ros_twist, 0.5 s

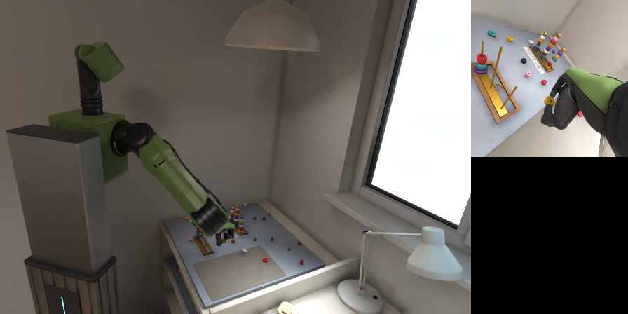R 298 -410 838, 0 -8 -100, 94 -34 3, 10, tips 18 29 106, 18 63 108, 7 44 68, -10 41 60. Base. Camera -734 -671 1624, 92 21 -33, 25 -97 7

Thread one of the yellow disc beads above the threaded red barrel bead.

twist: {linear: {x: 0.067, y: 0.144, z: 0.131}, angular: {x: -0.08, y: -0.09, z: 0.07}}
gripper: {position: 0.007}
thumb: {thumb_x: 0.000, thumb_y: 0.000, thumb_z: 0.000}
index: {index_x: 0.000, index_y: 0.000, index_z: 0.000}
middle: {middle_x: 0.000, middle_y: 0.000, middle_z: 0.000}
ring: {ring_x: 0.000, ring_y: 0.000, ring_z: 0.000}
cmd_vel: {linear: {x: 0.000, y: 0.000}, angular: {z: 0.000}}
